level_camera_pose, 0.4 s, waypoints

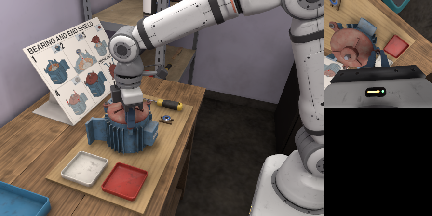R -66 446 566, 1 100 0, 32 0 -95, 14. Camera 602, 3 57 82, 100 -5 0
R483611391501600500532500405014

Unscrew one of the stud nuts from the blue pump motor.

R483612391501600499499499400000
